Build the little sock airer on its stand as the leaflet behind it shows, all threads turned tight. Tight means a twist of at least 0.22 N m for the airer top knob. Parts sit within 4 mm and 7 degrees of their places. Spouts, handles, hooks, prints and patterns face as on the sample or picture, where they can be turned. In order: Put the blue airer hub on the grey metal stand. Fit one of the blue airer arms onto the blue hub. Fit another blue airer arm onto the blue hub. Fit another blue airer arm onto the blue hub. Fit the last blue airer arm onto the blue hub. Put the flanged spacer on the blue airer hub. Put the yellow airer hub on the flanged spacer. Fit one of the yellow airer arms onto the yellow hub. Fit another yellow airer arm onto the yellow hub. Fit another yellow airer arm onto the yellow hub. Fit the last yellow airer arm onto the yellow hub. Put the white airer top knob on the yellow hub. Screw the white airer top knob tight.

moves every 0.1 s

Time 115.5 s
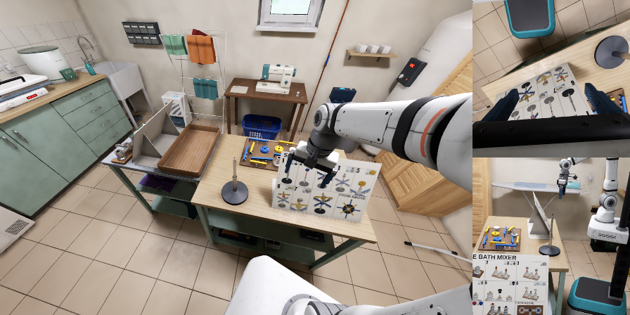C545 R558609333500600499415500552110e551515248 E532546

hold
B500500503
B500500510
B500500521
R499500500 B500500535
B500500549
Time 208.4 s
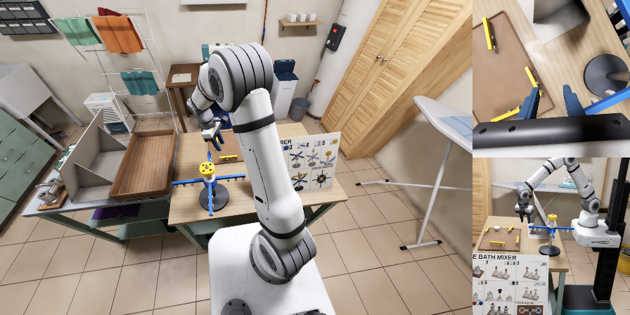C551 R483644384531595493478500402034e502533324 E491551

R513546528501482506500
R513546525501482505500
R512541520501484505500
R512534514500487504500
R510525509500491503500
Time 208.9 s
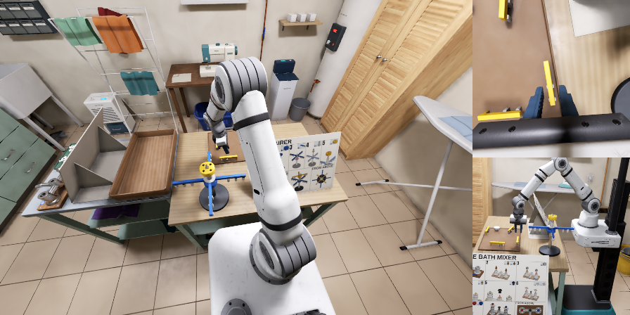C551 R489666396523597501507499400025e503542336 E491551

R507517505500494502500
R504508502
hold
hold
hold
hold
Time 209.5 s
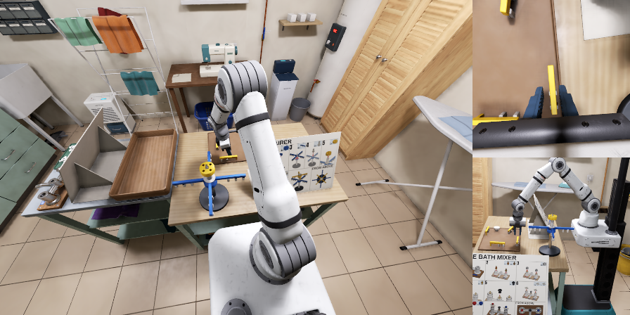C551 R491670397521598502512499401025e503544339 E491551

R505507500
R511515500
R515521501
R516521501
R513518501
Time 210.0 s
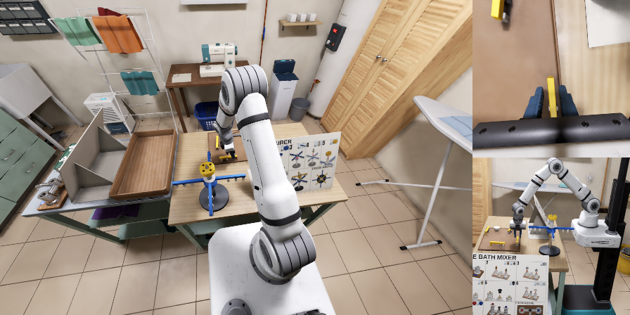C551 R496678398521598502512499401025e505548343 E491551

R510513501
R505507501
R502502500
hold
R500500500500499500475
R500500500
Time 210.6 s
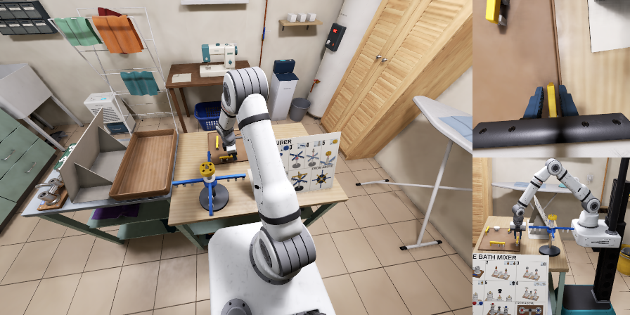C551 R499682398521598502513499401025e506550345 E491551

hold
hold
hold
hold
hold
hold
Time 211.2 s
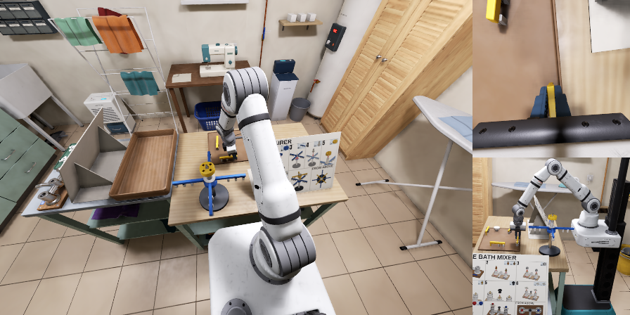C551 R499682398521598502513499401011e506550345 E491551

R500487500
R498474500
R489462501501496500500
R478457501500492500500
R470453500500491500500
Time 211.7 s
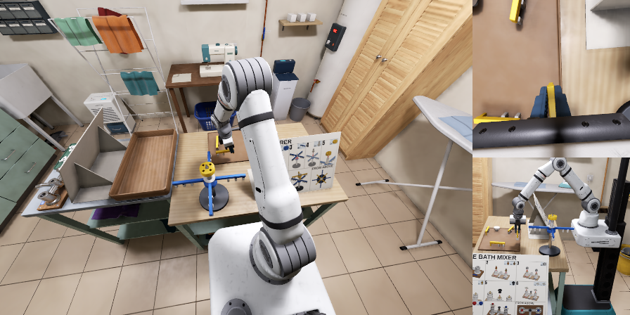C551 R494668398521598504519500402011e506542338 E491551

R467453497500490500500
R466453492500490500500
R466454488500490500500
R467455481499490500500
R469457475499490500500
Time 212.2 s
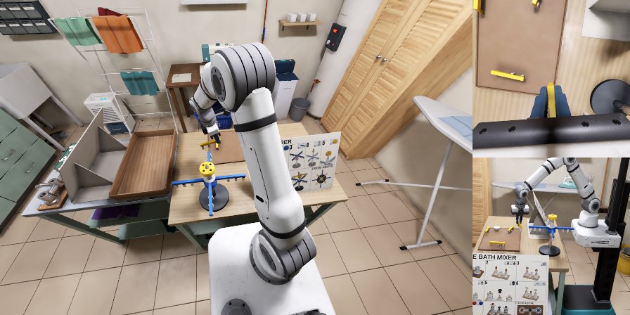C551 R477644393520598507536500407011e503532323 E491551

R472459469500490500500
R475462463500489500500
R479466458500488500500
R482469454499488500500
R485472451499487500500
